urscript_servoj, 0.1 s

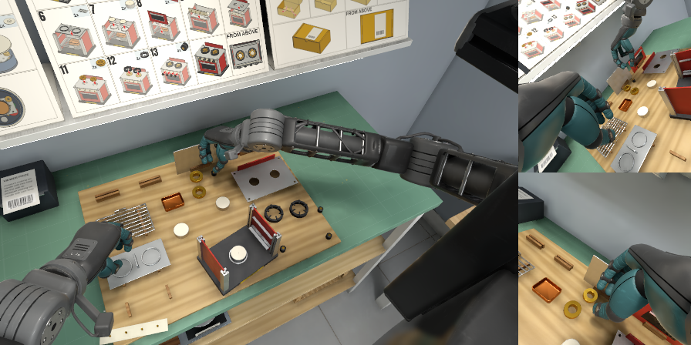R joints 46 26 -60 95 26 -63 56, 597 -22 134, 4 21 -98, 99 13 7, 21, tips 15 29 125, 24 65 125, 6 65 125, -10 40 66. L joints 25 91 -46 132 68 -22 10, 435 251 210, 20 -17 -96, -74 62 -26, 15, tips 15 -32 124, 24 -62 125, 7 -62 125, -10 -40 66. Torso joints 540. Base. Camera 113 222 798, 48 -39 -79, -55 -83 9
servoj([0.7992, 0.4527, -1.0510, 1.6525, 0.4611, -1.1017, 0.9767]) # right
rq_move(199) # right
set_thumb([0.015, 0.029, 0.125]) # right
set_index([0.024, 0.065, 0.125]) # right
set_middle([0.006, 0.065, 0.125]) # right
set_ring([-0.010, 0.040, 0.066]) # right
servoj([0.4293, 1.5834, -0.8028, 2.3117, 1.1860, -0.3831, 0.1671]) # left
rq_move(214) # left
set_thumb([0.015, -0.032, 0.124]) # left
set_index([0.024, -0.062, 0.125]) # left
set_middle([0.007, -0.062, 0.125]) # left
set_ring([-0.010, -0.040, 0.066]) # left
set_torso([0.540])
set_base([0.000, 0.000, 0.0000])

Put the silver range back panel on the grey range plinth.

servoj([0.8204, 0.3692, -1.0099, 1.4828, 0.3958, -1.0818, 1.0563]) # right
set_middle([0.006, 0.066, 0.125]) # right
servoj([0.4293, 1.5832, -0.8027, 2.3113, 1.1880, -0.3828, 0.1655]) # left
set_thumb([0.015, -0.031, 0.124]) # left
set_index([0.024, -0.061, 0.126]) # left
set_base([0.000, 0.000, 0.0001])
